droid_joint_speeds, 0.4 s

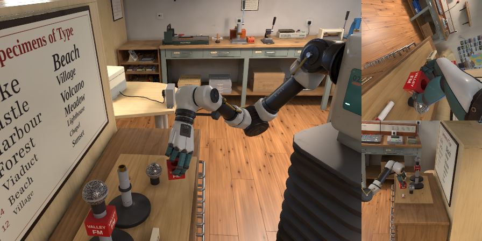R joints 14 31 120 59 -89 -55, 466 -258 91, 36 -10 -93, 28 96 1, 46, tips 15 13 124, 24 74 125, 7 74 125, -10 40 60, -21 40 54. Torso joints 433. Base. Camera 717 385 597, -35 -82 -45, -92 40 -3

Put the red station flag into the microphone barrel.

[0.77, -0.41, -0.33, -0.25, -0.60, 0.09, 0.67, 0.000, 0.000, 0.000, 0.000, 0.000, 0.002, 0.000, 0.000, 0.000, 0.000, 0.001, -0.003, -0.002, 0.000, -0.006, 0.000, 0.000, 0.000, 0.000]
